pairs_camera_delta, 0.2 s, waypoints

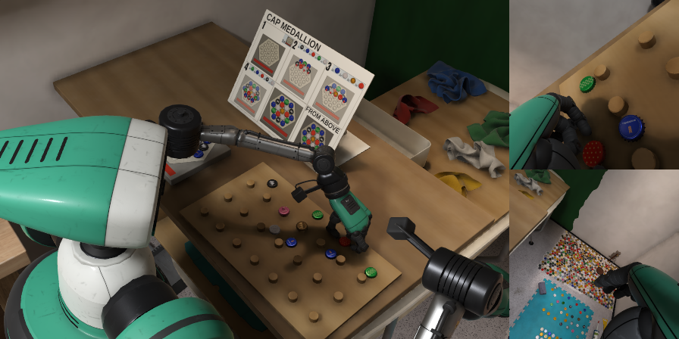R 296 206 775, 0 71 70, 82 -40 41, 96, tips 15 -12 123, 21 106 124, 4 106 125, -13 107 122, -28 104 102. L 214 176 1318, -1 70 71, -69 -52 50, 22, tips 17 -22 107, 17 -73 108, 6 -44 74, -10 -40 66, -22 -39 60. Base. Camera 1914, 0 -71 -70

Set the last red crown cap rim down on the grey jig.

R: position x=+0 y=+0 z=+0 | L: position x=+0 y=+1 z=+1 rotation rx=+0.0 ry=-0.4 rz=+0.4 grip=-6 thumb thumb_x=+1 thumb_y=-4 thumb_z=+0 index index_x=+0 index_y=+5 index_z=+0 middle middle_x=+0 middle_y=+0 middle_z=-1 ring ring_x=+0 ring_y=+0 ring_z=+0 little little_x=+0 little_y=+0 little_z=+0 | base forward=+0 left=+0 turn_left=+0.0
